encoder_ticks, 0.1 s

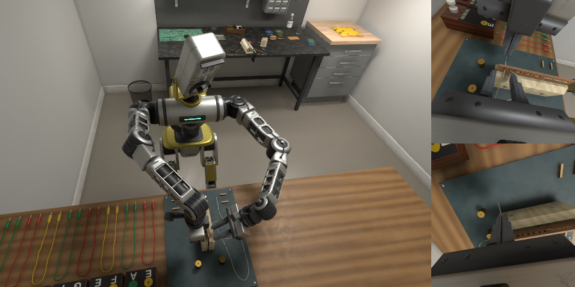R joints 110 1 -126 50 -51 79 128, 569 -54 960, 0 -1 -100, -100 1 0, 1. L joints 85 25 -85 61 -51 65 -66, 571 23 960, -1 -77 -64, -100 2 0, 30. Torso joints 365. Base. Camera 915 -106 1808, -67 19 -72, 20 98 7
3304,2064,610,2612,1466,2949,3508,1,3011,2336,1085,2737,1466,2785,1294,30,365,0,0,2048

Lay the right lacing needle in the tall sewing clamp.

3316,2163,634,2703,1419,2940,3486,0,3023,2362,1086,2762,1460,2799,1285,30,365,0,0,2048
